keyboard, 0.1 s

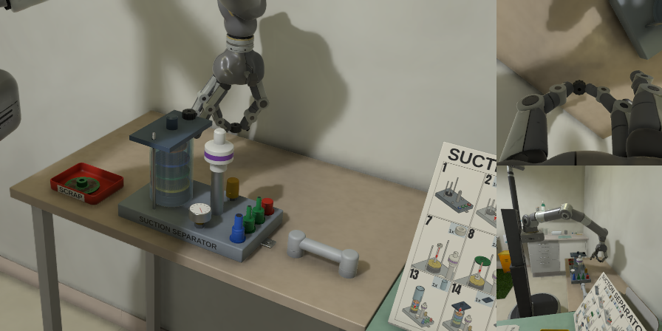R 12 665 1457, 1 100 0, -96 1 -28, 20, tips 0 -23 175, 30 98 175, 0 21 178, -30 98 175. Base. Camera 782, 3 47 88, 100 -6 0

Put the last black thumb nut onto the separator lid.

> a3 r22 s4 x15
